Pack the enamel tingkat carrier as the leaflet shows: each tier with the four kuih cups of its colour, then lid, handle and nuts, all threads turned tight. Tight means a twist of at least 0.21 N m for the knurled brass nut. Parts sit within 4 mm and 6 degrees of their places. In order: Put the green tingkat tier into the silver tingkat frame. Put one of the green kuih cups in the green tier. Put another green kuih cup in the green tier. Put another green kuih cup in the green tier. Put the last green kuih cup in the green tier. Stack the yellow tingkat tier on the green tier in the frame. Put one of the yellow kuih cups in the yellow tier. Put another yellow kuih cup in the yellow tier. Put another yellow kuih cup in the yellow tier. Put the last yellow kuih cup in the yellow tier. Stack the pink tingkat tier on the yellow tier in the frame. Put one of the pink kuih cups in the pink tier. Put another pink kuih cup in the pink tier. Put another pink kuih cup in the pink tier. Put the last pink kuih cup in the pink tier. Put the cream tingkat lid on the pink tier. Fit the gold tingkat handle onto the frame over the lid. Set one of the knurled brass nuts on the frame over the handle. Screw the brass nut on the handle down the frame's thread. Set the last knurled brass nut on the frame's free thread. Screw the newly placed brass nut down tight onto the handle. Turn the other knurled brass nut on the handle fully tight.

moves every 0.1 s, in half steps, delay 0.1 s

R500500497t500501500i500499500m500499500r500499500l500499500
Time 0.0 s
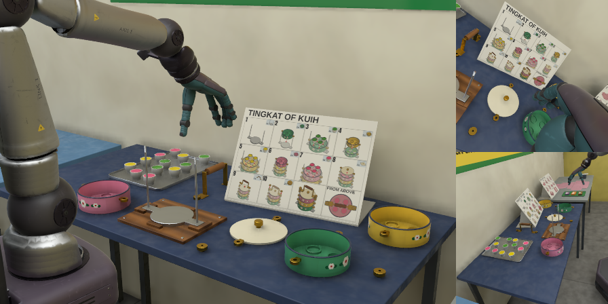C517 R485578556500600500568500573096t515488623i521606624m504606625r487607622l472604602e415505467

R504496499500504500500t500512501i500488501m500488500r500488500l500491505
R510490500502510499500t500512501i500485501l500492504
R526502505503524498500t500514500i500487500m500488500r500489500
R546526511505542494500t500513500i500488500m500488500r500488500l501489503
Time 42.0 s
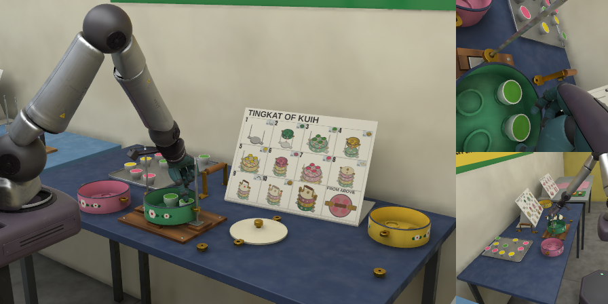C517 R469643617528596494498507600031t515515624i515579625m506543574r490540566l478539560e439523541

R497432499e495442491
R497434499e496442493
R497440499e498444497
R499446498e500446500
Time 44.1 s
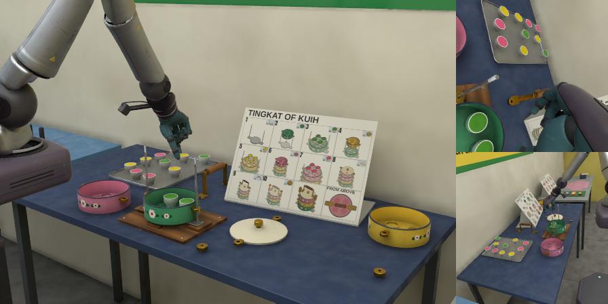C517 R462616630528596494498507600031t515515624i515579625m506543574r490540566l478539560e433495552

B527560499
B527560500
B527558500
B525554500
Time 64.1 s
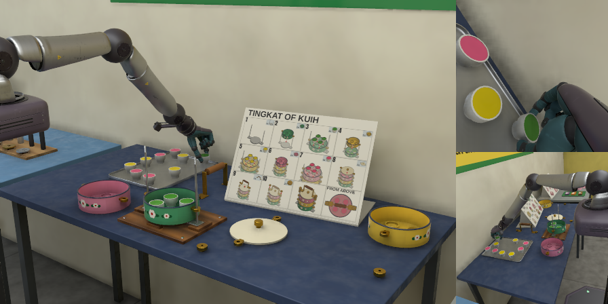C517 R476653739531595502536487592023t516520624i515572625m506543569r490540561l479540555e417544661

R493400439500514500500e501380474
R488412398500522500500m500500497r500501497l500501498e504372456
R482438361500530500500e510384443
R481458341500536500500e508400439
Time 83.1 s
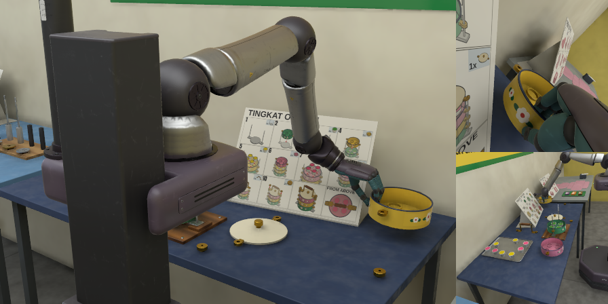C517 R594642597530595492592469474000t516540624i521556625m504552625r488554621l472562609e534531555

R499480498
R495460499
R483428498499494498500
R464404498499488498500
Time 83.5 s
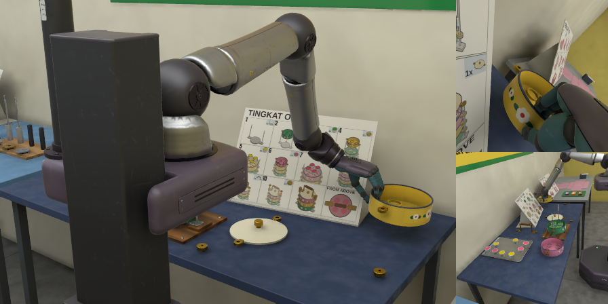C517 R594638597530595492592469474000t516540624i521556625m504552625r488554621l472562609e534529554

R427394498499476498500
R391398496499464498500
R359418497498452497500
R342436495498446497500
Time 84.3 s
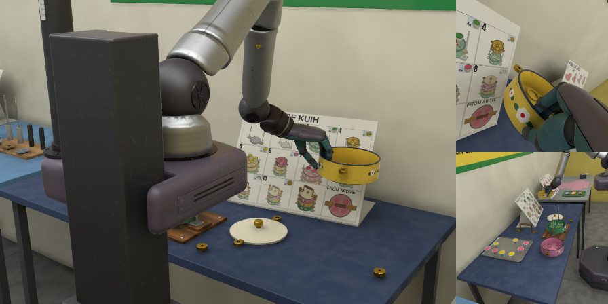C517 R555614597532595506593467518000t515540624i520556625m504553625r488554622l472563609e519496549

R330458495501440497500
R330458495501442497500
R330458495501442497500
R331458497502442499500
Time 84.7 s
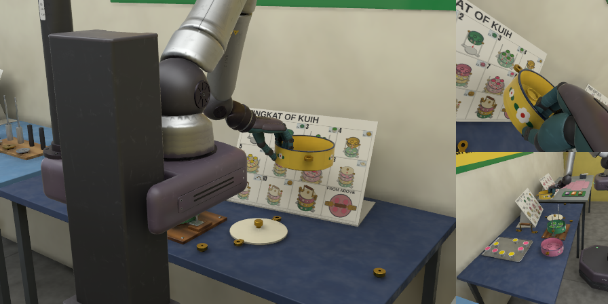C517 R527608597530594516581466548000t515540624i520556625m504553625r488554622l472563609e509487547

R333458496502440499500e450466485
R333460496502440499500e453470483
R333458496501440497500e451472484
R333458496502442499500
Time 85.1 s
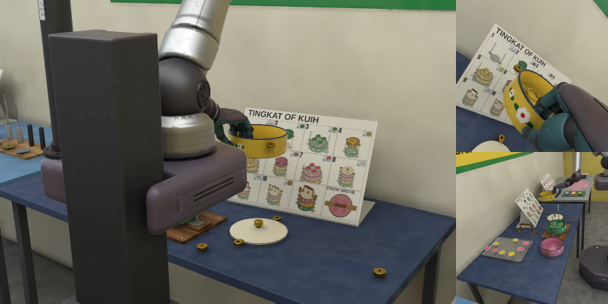C517 R499601597523594526561465572000t515540624i520556625m504553625r488554622l472563609e500481545

R333458496502442499500
R335462495502442499500
R342482495502444499500
R354508495502446499500
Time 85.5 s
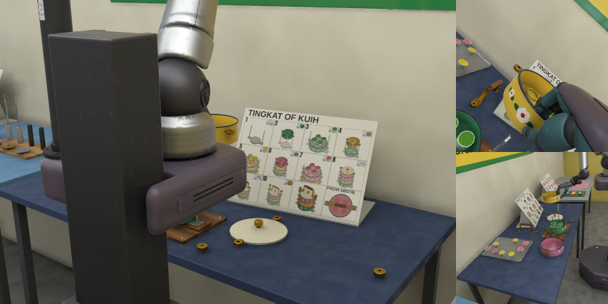C517 R471595597515594532534465587000t515540624i520556625m504553625r488554622l472563609e492477542

R387548497502458499500
R422576497503472501500
R460582498
R482568497501494502500
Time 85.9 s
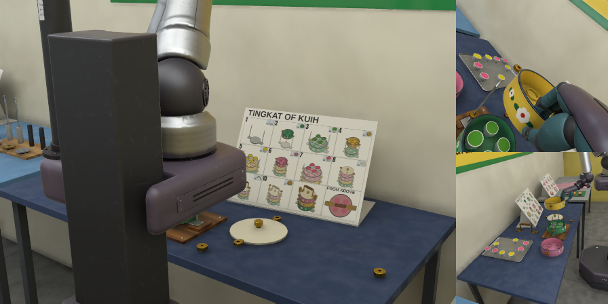C517 R453603597507593535514464592000t515540624i520556625m504553625r488554622l472563609e486483550

R495542496
hold
hold
R501498497503500501500
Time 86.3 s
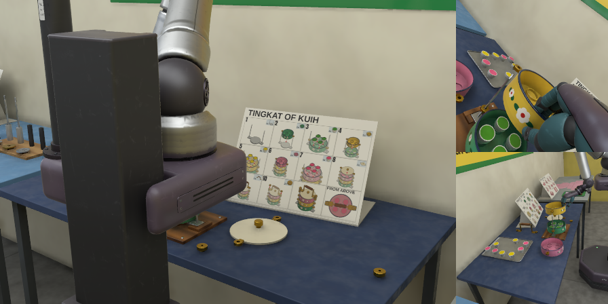C517 R452610597506594535512465593000t515540624i520556625m504553625r488554622l472563609e485492559

Rt499517493r500498499
hold
hold
R502508499503500498500
R500516500504500495500
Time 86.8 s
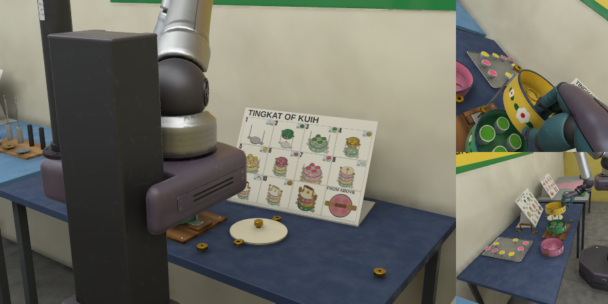C517 R452610597506593535512464593000t515540624i520556625m504553625r488554622l472563609e485493559

R500524500
R499522498
R501522497e500530521
R501518497502502499500
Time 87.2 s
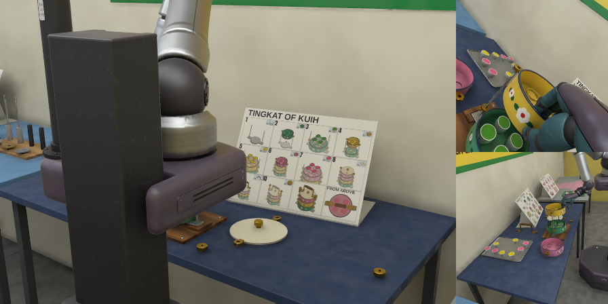C517 R452614598507593536512463592000t515540624i520556625m504553625r488554622l472563609e483496562

R501512497
hold
hold
hold
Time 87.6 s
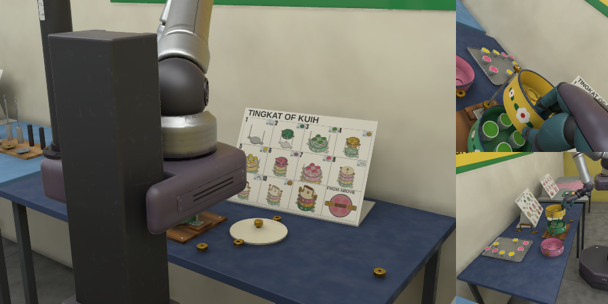C517 R452616598508593536512463592000t515540624i520556625m504553625r488554622l472563609e483500564

R500510496
R500524496
R500548496
R500566496
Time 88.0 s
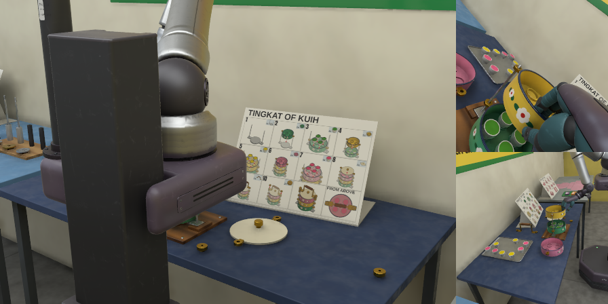C517 R452619598508593536512463592000t515540624i520556625m504553625r488554622l472563609e483502565

R500580496501500502500
R501584497t498516494i500487495l499499500
R501574497
R500558496
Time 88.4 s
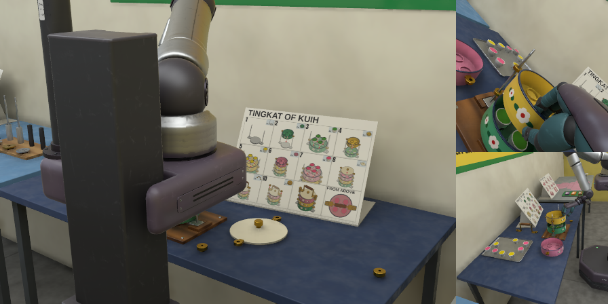C517 R452632598507593536513463592000t515540624i520555625m504552625r488554622l472563609e481514571

R500540496
R501526497
R501514497
R501506497
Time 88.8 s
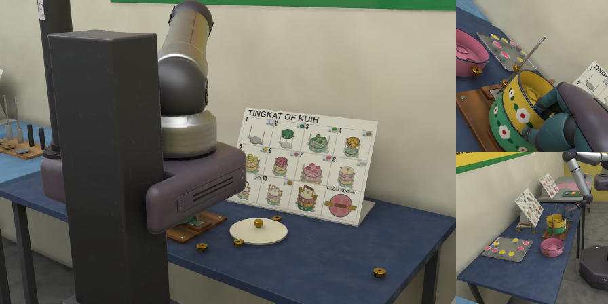C517 R451639597507593536513463592000t515539624i520555625m504552625r488554622l472563609e479523574

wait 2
R501502497t499513496i500491497m500497499r500499500l500499500
R501500497500498500500t500504499i500497499m500499500
R501488497t500499500i500501500m500501500r500501500l500501500
R501472497t500497500i500503500m500503500r500503500l500503500
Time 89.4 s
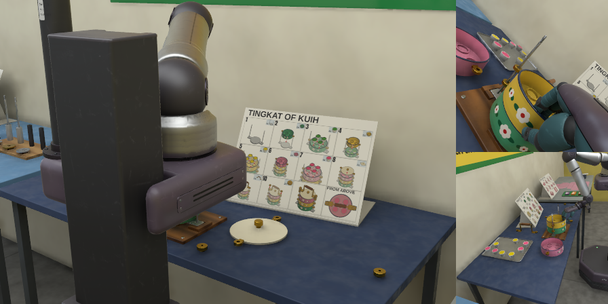C517 R451639597507593536512463592001t515539625i520557626m504553625r487554622l472563609e479523575

R501442497t499495500i500504500m500505500r500504500l500503500
R501414497t500488499i500512499m500513500r500511500l500510500
R501392497i500509500r500511500l500506500e520394456
R501380497t500494500i500505500l500502500e524382442
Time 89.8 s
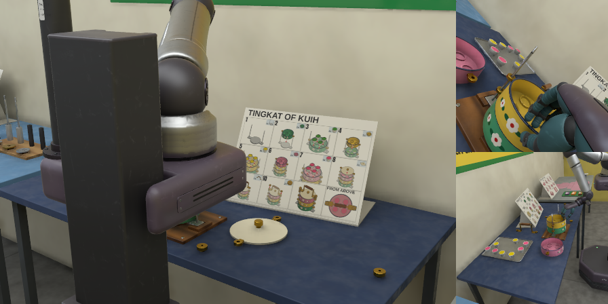C517 R451630597507593536512463592019t515530624i520565625m504563625r487563622l472570609e480516572

R501380497e522380431
R501388497e518388427
R500410496e510412434
R500432496e508436447
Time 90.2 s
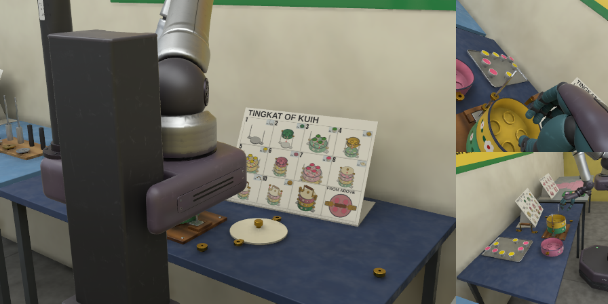C517 R452611598507593537512463592026t515526624i520567625m504567625r487568622l472570609e484497562

R499460498
R499480498
R501494497500502500500
hold
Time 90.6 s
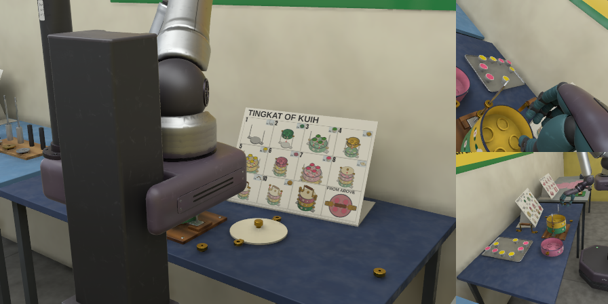C517 R451605597507593536512463592026t515526624i520567625m504567625r487568622l472570609e485488555

R501498497
hold
Rt500499500i500502500
Rt500491501i500511502m500493496r500495497l501499500
Rt500477502i498525502m501481478r501481485l503486495
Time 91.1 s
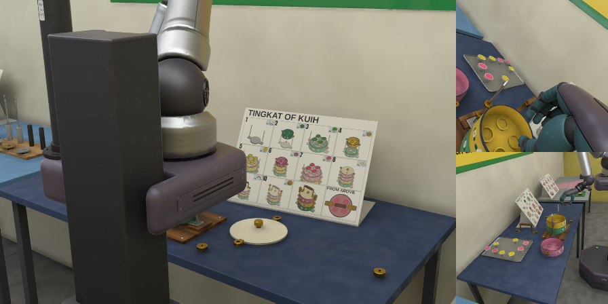C517 R451605597507593536513463592027t515526624i520569625m504567625r487568622l472570609e485488555

Rt500470500i495531499m501480463r502472464l507471479
Rt500472497i495525496m501489461r502480455l506472462
Ri498513497m501496475r501494464l503487462
Ri499505498m501498492r501500485l500500476
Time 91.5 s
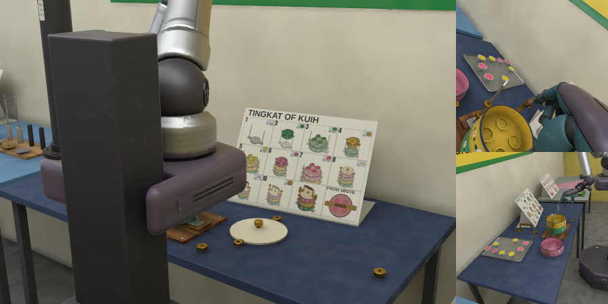C517 R451605597507593536513463592067t515493624i516603625m506545582r490539577l479538577e485488555

Rm500499495r500501495l500500492
Rr500500498l500500498
Rl500500498 B500501500
Rl500501497 B501507500
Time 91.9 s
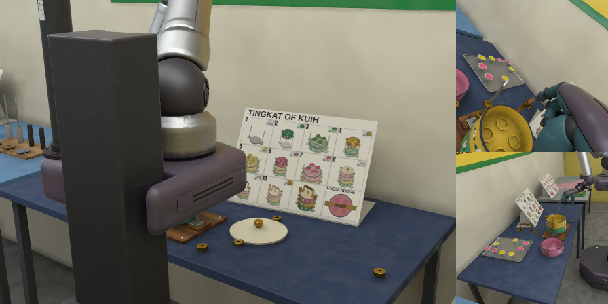C517 R451605597507593536513463592072t515488623i516606623m506544575r490540567l479539562e485488555

Rr500501499l500500498 B503517499
B506528499
B508538499
B509547499
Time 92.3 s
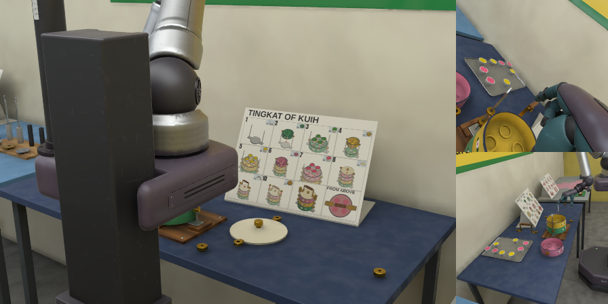C517 R446605603507593537513463592072t515488623i515606623m506544574r490540566l478539560e481488560

B510554498
B511559498
B512563498
B512564497
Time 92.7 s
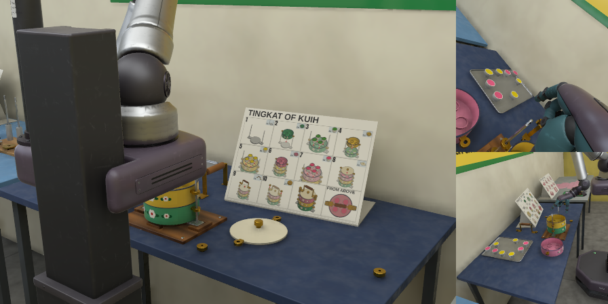C517 R431605621507593536513463592072t515488623i515606623m506544574r490540566l478539560e466488576

B512563497
B511560498
B510556498
B509550498
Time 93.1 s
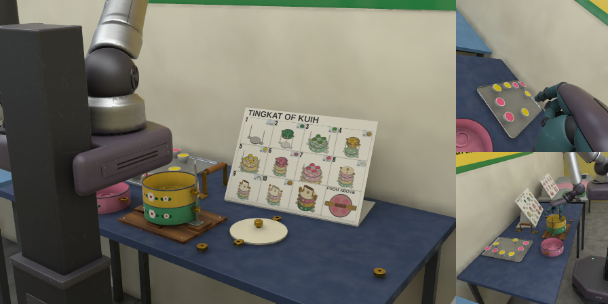C517 R414605641508593536514463592072t515488623i515606623m506544574r490540566l478539560e449488596

B508542499
B507533499
B505523499
B502512499
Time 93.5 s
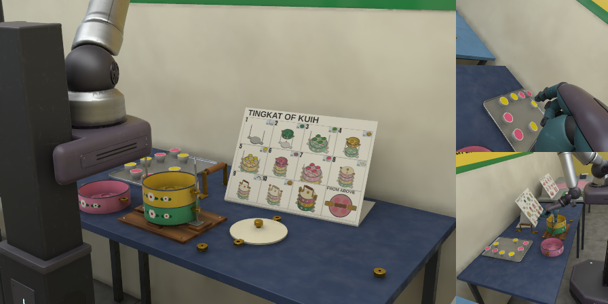C517 R403605653508593536514463592072t515488623i515606623m506544574r490540566l478539560e437488609

hold
hold
hold
hold
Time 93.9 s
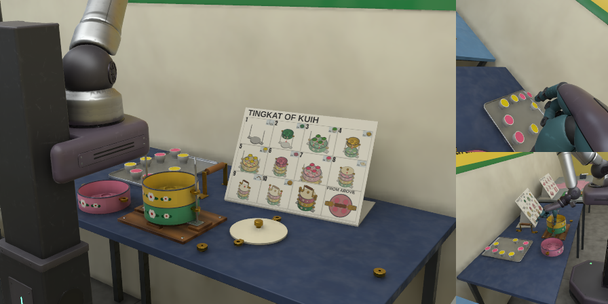C517 R402605654508593536515463592072t515488623i515606623m506544574r490540566l478539560e435488611

hold
hold
hold
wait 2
R507492503498504501500t500511501i499487502
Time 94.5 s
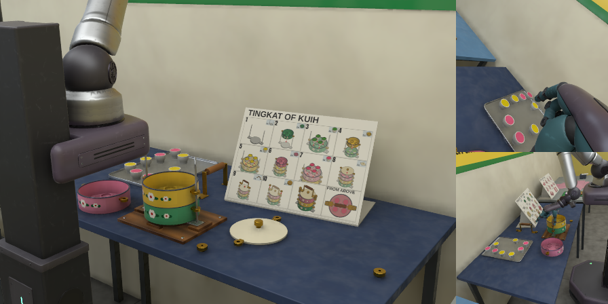C517 R402605654508593536514463592072t515488623i515606623m506544574r490540566l478539560e435488612

R514488512497508502500t500516501i499481502
R534498533493520507500t500514501i500484501
R556520553486532511500t500512500i500488500
R576542575482546516500t500503500i500499500
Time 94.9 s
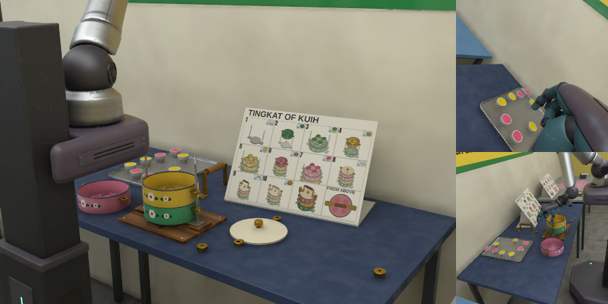C517 R405604657508594533521466592046t515504624i515587625m506544574r490540566l478539560e436486610

R593556591480554521500t500508500i500494500m500500499r500500499l501500499
R603562599480560524500t500505500m500499500r500499500l501500500e549550531
R606564601482562528500t500504500r500499500e553560533
R608564600484564528500t500499500i500499500m500500501r500500501e553568533
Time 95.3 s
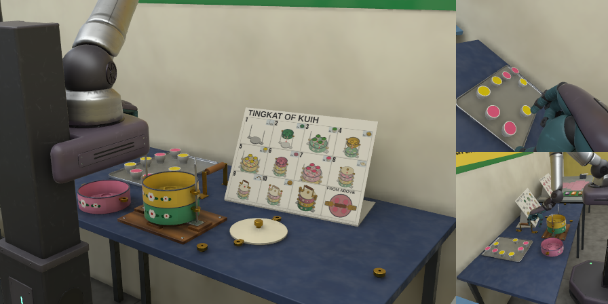C517 R419614672505598520551480584035t515512625i515580625m506543574r490540566l479539560e442492613

R608564600488564531500t501507499i501492499m500500499r500501499l500500499
R608566600491562531500t500503500i500499500m500501500r500501500l499500500
R608566600494562532500t500506500i500495500m500500499r500500499l500500499
R604572594495558531500t500498500i500504500m500500501r500500501l500500501
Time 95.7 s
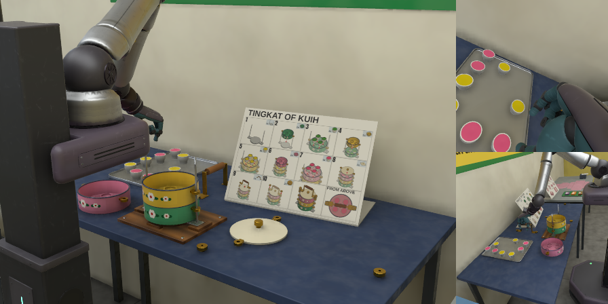C517 R437625689494599513579497561029t515516624i515576625m506544574r490540566l478539559e451503619

R594578585499554529500t500498500i500503500l501500500
R575588565500542523500
R553592545502530515500
R531582523501518509500
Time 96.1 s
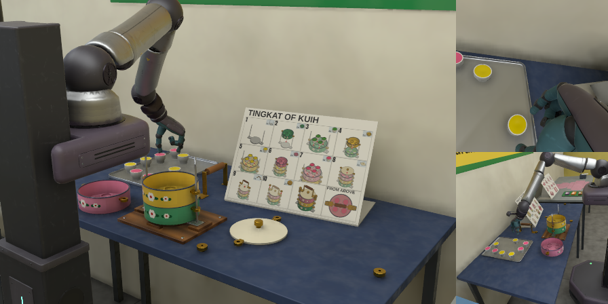C517 R451638702482597514593512536031t515515624i515579625m506543575r490540566l479539559e458520624

R515562509
R505536501
hold
hold
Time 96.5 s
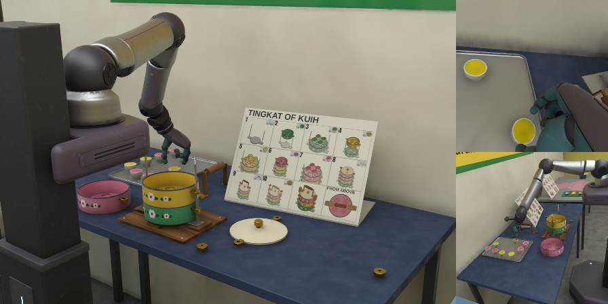C517 R453648705480597515594514531032t515515624i515579625m506543575r490540566l479539559e459532626

hold
hold
R499512498502500499500
R499524498
R498536497
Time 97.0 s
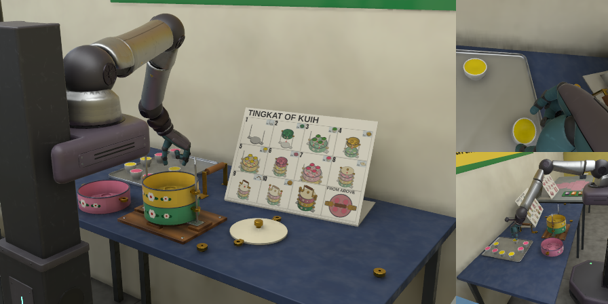C517 R453649705481597516594514531032t515515624i515579625m506543575r490540566l479539559e459533626

R499538498
R501528497
hold
hold
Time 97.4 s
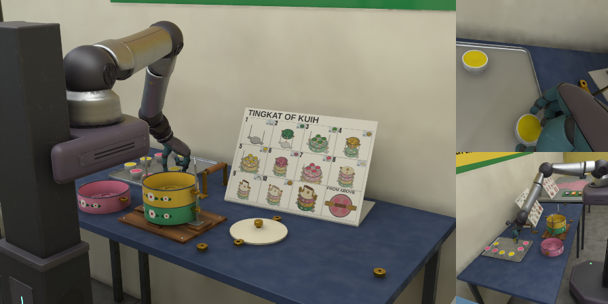C517 R453655705481597516594514531032t515515624i515579625m506543575r490540566l479539559e458537628

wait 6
Rt500506500i500495500
hold
Ri500495500
Rt500504500i500495500
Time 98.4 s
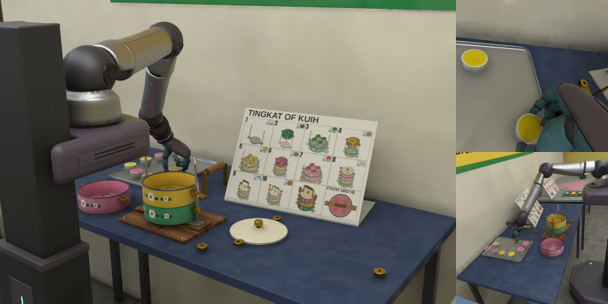C517 R453656705481597516594514531026t515519624i515576625m506543575r490540566l479539559e458538628

Rt500501500i500499500
Rt500505499i500495499m500500498r500500498l500500499
Rt501510498i501491498m500500497r500500497l500500497
Rt501511498i501489498m500500497r500500497
R501488497t501511498i501488498m500500497r500500497l501500497
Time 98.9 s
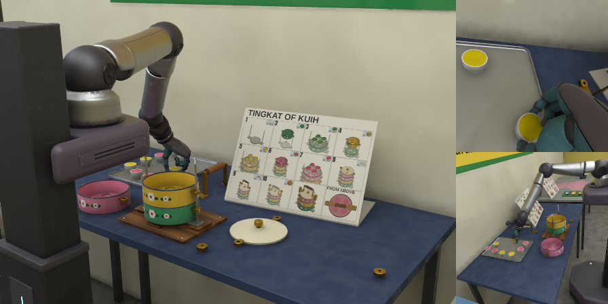C517 R453656705481597516594514531023t515521624i515573625m506543572r490540564l479539557e458538628

R501472497m500500497r500500497
R500444493m500500497r500500497l501501498
R502412485500502500500m500500497r500500497l500500498
R503390458500504500500
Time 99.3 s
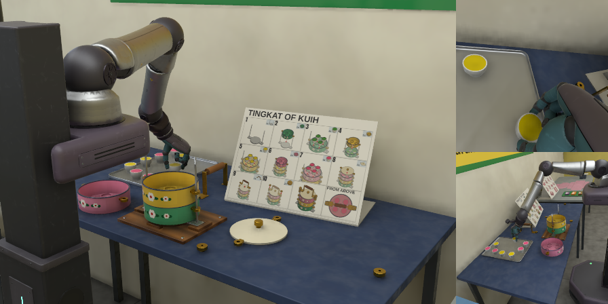C517 R453651705481597516594513531022t515521624i515573625m506544568r490540561l479540555e458535627

R505380424500506500500t500511498m500500497r500501497l500500498
R505388389500510500500
R507400362500512500500m500500497
R510414347498514501500m500501498r499501499l500501499
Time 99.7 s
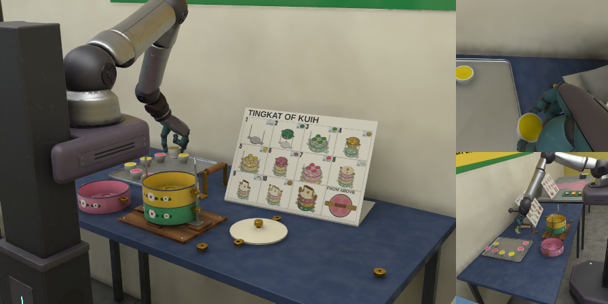C517 R454632693482597518595513527022t515521624i515573625m506544565r491541557l479540552e462517621

R510420339498516501500
R510422337498516501500
R508422336498516501500m500501499r500501499l500501499
R508424336498516501500
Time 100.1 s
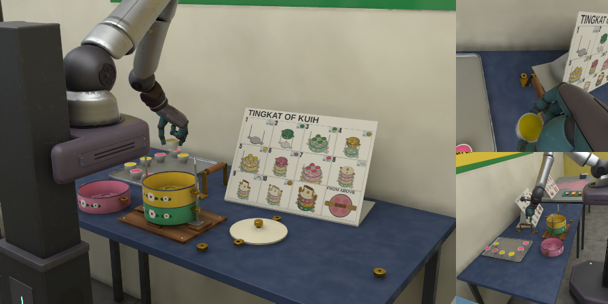C517 R456619668483597519597513519023t515521624i515573625m506545563r490542557l478541552e464496608

R508426336498514501500
R509444338498514501500
R509472342498514501500
R507516365498514501500
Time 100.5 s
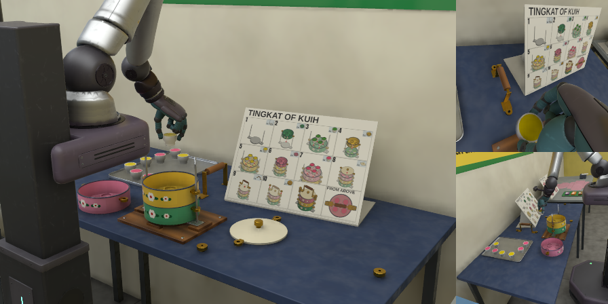C517 R457608642484597520598514511023t515521624i515573625m506545562r490542556l478542551e461480591

R505562401e536534528
R502596438498506501500e557580571
R502612468
R501604486
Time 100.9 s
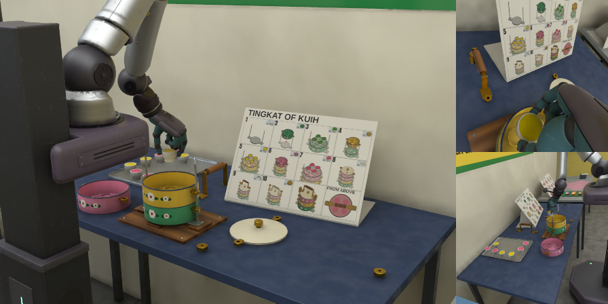C517 R458618626485597520599514505023t515521624i515573625m506545562r490542556l478542551e464481591

R499584494
R499556494
hold
R501512497
